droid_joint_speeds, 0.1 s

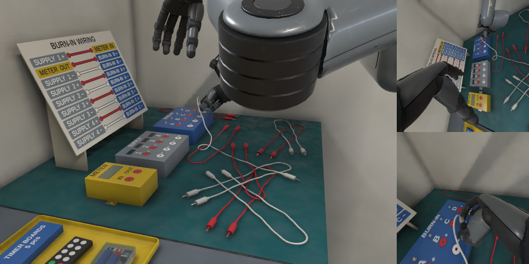R joints 78 73 -112 105 -154 61 8, 575 -354 76, 69 17 -70, 11 -98 -14, 0, tips 17 36 108, 25 57 109, 6 46 63, -14 43 56. L joints 51 57 -35 135 65 -87 21, 490 75 332, 12 18 -98, -62 78 7, 96, tips 17 13 122, 29 -106 123, 6 -107 125, -18 -107 121. Torso joints 704. Base. Camera 252 762 424, 26 -90 -35, -96 -28 0

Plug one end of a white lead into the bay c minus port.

[-0.03, -0.01, 0.00, -0.01, -0.03, 0.00, 0.03, 1.00, 0.000, 0.000, 0.000, 0.000, 0.000, 0.000, 0.000, 0.000, 0.000, 0.000, 0.000, 0.000, 0.00, 0.00, 0.00, 0.00, 0.00, 0.00, 0.00, 0.00, 0.000, 0.000, 0.000, 0.000, 0.000, 0.000, 0.000, 0.000, 0.000, 0.000, 0.000, 0.000, 0.000, 0.000, 0.000, 0.00]
